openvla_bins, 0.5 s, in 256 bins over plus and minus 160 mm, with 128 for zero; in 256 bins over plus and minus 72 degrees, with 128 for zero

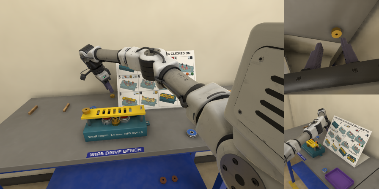R -186 -32 789, 30 72 62, -58 -38 72, 40. Base. Camera 412, -1 -88 -47

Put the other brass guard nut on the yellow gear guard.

128 126 141 129 116 120 94 128 128 128
